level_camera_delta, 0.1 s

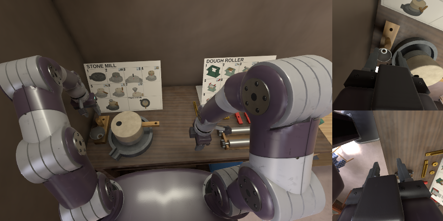R 136 624 267, -1 100 0, -6 0 100, 50. L -369 636 428, 0 100 1, 98 0 20, 50. Base. Camera 799, 0 82 57, 100 0 0

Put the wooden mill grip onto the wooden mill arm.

R500500500500500500500 B500500500
